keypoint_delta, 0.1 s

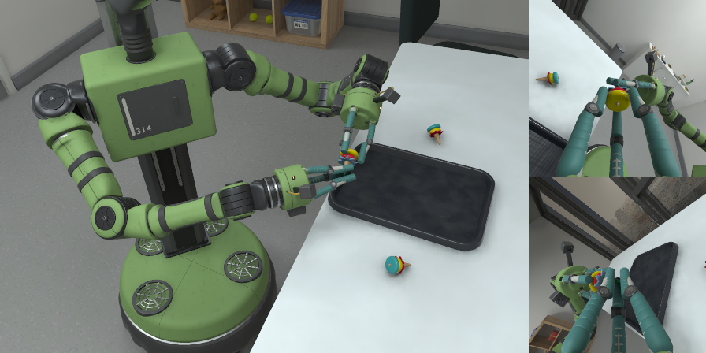R 131 664 720, 96 -2 27, 26 36 -90, 10. L 139 650 762, -31 30 -90, -42 -89 -15, 36. Camera 1618, -4 68 73, 100 6 0

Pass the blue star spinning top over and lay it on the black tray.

R500499500497495512503505488 L500500500507517502492485497
